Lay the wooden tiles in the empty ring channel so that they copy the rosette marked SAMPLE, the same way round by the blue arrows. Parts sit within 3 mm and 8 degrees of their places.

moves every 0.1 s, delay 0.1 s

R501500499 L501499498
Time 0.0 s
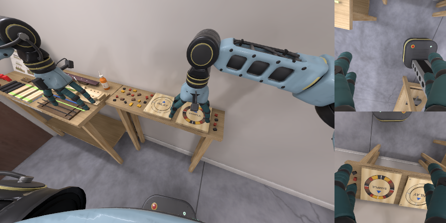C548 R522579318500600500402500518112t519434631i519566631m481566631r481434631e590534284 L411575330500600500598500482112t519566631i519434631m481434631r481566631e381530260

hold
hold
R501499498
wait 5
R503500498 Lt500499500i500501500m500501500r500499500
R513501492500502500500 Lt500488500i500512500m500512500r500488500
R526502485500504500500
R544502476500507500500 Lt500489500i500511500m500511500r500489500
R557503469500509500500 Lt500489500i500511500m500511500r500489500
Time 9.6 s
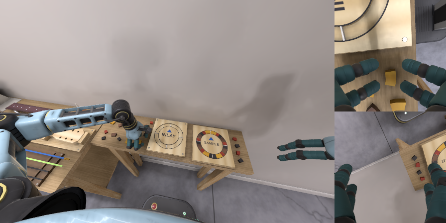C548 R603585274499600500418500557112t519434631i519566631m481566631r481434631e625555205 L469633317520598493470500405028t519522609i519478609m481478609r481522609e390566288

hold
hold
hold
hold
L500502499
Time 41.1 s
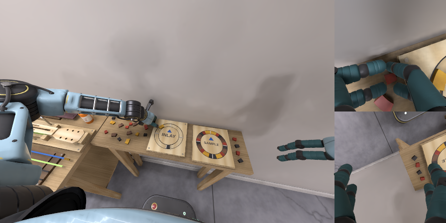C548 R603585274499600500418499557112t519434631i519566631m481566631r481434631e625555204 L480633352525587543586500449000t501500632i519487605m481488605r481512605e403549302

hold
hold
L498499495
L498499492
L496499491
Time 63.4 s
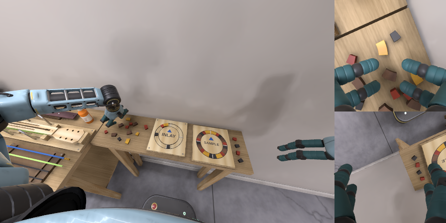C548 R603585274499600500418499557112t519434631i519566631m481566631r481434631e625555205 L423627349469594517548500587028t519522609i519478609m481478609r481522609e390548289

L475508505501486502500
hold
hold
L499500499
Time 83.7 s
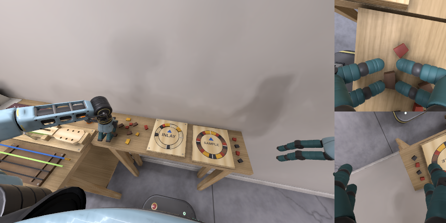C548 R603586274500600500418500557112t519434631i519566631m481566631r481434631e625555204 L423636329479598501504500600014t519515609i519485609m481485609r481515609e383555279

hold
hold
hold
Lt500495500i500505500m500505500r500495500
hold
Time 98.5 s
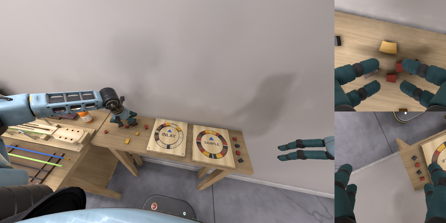C548 R603585274499600500418499557112t519434631i519566631m481566631r481434631e625555205 L442630348500598521600500500027t519522609i519478609m481478609r481522609e389550288

L500500499
hold
L501500499
hold
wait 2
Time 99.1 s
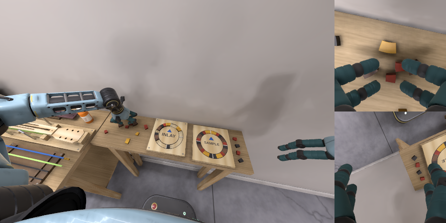C548 R603585274500600500418500557112t519434631i519566631m481566631r481434631e625555205 L443630347500598521600500500027t519522609i519478609m481478609r481522609e389550288

L501503497500504500500t500495500i500505500m500505500r500495500
L502507495500507500500
L502511495500507500500t500495500i500505500m500505500
L501512497t500499500i500501500m500501500r500499500
L500511499t500498499i500504498m500503499r500497499
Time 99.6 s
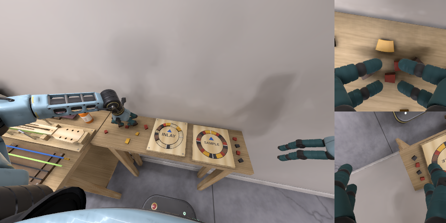C548 R603585274500600500418500557112t519434631i519566631m481566631r481434631e625555205 L443633346501598521600501493018t519517609i519483609m481483609r481517609e389551288

L500509499t500498500i500502500m500502500r500498500
L500506499t500498499i500503499m500503499r500497499
Lt500496498i500505497m500506497r500495497
Lt500500501i500500501m500500501r500500501
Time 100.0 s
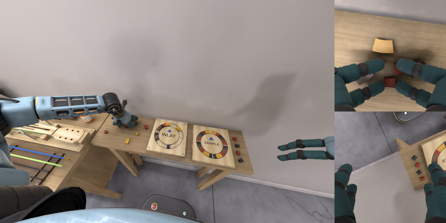C548 R603585274500600500418500557112t519434631i519566631m481566631r481434631e625555205 L444636346501598521600500493013t519515608i519486608m481485608r481515608e390551289

Lt500501501i500499501
Lr500502502
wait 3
L499499499
hold
hold
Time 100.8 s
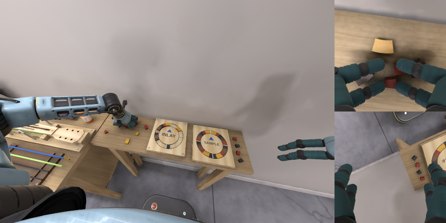C548 R603585274500600500418500557112t519434631i519566631m481566631r481434631e625555205 L443636346501598521600500493014t519515609i519486609m481485609r481515609e390551289

hold
Lt500495500i500505500m500505500r500495500
hold
Lt500495500i500505500m500505500r500495500
Lt500495500i500505500m500500499r500501500
Lt500495500i500505500m500499499
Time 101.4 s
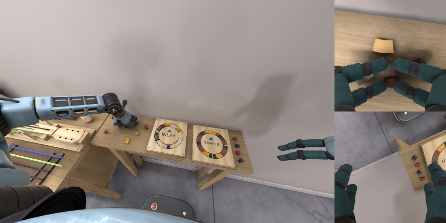C548 R603585274500600500418499557112t519434631i519566631m481566631r481434631e625555205 L443636346501598521600500493004t519510609i519490609m481488610r481512610e390551289

Lt500495500i500505500
L499499500t500500499i500501499m500503499r500497499
L499497499m500504499r500496499
L503490499
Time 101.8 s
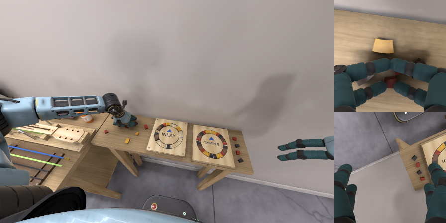C548 R603585274500600500418500557112t519434631i519566631m481566631r481434631e625555205 L443636346501598521600500493000t519507609i519493609m481488609r481512609e390551289

L509481498500499500500t500498499i500503498m500506498r500494498
L519475496500498500500t500496498i500505497m500507496r500493496
L532475494500496500500i500505497m500508495r500492495e512488514
L545480492500495500500t500499500i500501500m500504498r500496498e523487524
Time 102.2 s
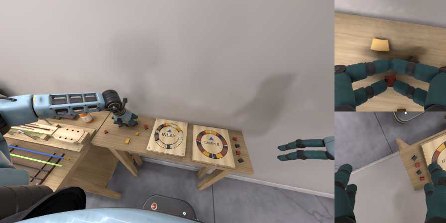C548 R603585274500600500418500557112t519434631i519566631m481566631r481434631e625555205 L448629346501598521600500494000t519506608i519494608m481488610r481512610e391549290

L557489490500493500500m500504497r500496497
L564495489500492500500t500501500
L568498488500492500500t500500499
L569499487500492499500
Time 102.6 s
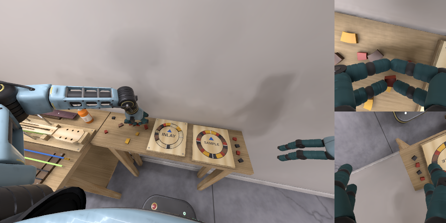C548 R603585274500600500418500557112t519434631i519566631m481566631r481434631e625555205 L467626343498598521600501503000t519507609i519494609m481488610r481512610e405546302

L569500486500492499500i500501499e557498530
L568500487500492499500t500499500
L568500487500493499500
L567501487500493499500
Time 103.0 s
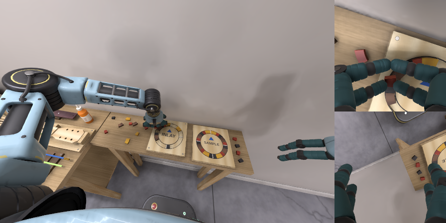C548 R603585274500600500418500557112t519434631i519566631m481566631r481434631e625555205 L491626339496598521599501513000t519507609i519494609m481488610r481512610e425546312

L563502488500493499500
L554505491501494499500
L543508494501495499500
L528509497
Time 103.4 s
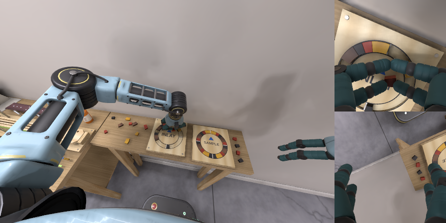C548 R603585274500600500418500557112t519434631i519566631m481566631r481434631e625555205 L512627335494598520598501521000t519507609i519494609m481488610r481512610e444549314

L514505499
hold
hold
hold
